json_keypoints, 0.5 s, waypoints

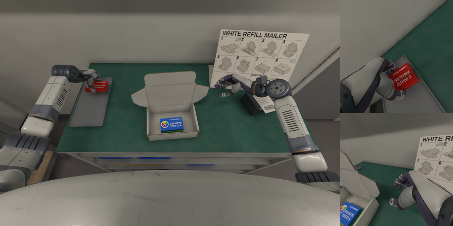R 546 -227 952, -3 71 -70, 98 14 10, 34, tips 15 23 125, 21 71 125, 4 71 125, -13 72 122, -27 74 109. L 659 408 854, 1 1 -100, -100 1 -1, 60, tips 15 -7 124, 21 -82 126, 4 -82 126, -13 -82 121, -28 -78 109. Base. Head 0 60. Camera 117 0 1485, 50 0 -87, 0 -100 0
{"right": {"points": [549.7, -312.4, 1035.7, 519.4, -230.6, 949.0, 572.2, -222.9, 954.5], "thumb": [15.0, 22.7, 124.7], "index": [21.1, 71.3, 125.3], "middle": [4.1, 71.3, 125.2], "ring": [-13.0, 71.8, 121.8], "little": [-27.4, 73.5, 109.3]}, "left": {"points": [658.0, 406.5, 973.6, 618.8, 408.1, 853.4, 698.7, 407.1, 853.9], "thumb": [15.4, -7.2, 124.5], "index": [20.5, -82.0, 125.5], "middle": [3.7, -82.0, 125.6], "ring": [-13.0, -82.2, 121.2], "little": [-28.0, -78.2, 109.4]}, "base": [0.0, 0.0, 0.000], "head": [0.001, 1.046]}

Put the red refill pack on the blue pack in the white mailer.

{"right": {"points": [549.7, -312.4, 1035.3, 519.5, -230.6, 948.6, 572.2, -223.0, 953.9], "thumb": [15.1, 22.8, 124.7], "index": [20.7, 71.7, 125.5], "ring": [-13.0, 72.0, 121.8], "little": [-27.5, 73.7, 109.3]}, "left": {"points": [507.8, 290.6, 1003.2, 476.1, 290.1, 883.0, 540.9, 293.0, 883.4], "thumb": [14.9, -30.3, 122.4], "index": [20.7, -70.1, 124.4], "middle": [3.9, -74.7, 124.8], "ring": [-12.4, -79.2, 121.1], "little": [-28.0, -78.6, 109.4]}, "base": [0.0, -0.1, 0.000]}
